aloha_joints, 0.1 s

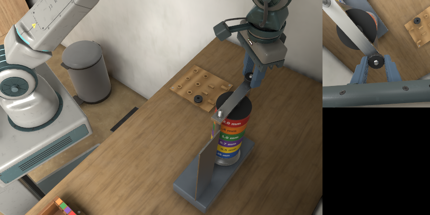R joints 15 48 -64 65 42 89 132, 485 -428 312, 0 0 -100, 36 93 0, 30. Torso joints 522. Base. Camera 58 -698 822, 33 51 -79, 80 -60 -5
[0.262, 0.845, -1.111, 1.127, 0.733, 1.559, 2.301, 0.27, 0.522, 0.000, 0.000, 0.000]

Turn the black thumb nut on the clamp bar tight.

[0.256, 0.846, -1.117, 1.133, 0.734, 1.554, 2.322, 0.16, 0.522, 0.000, 0.000, 0.000]
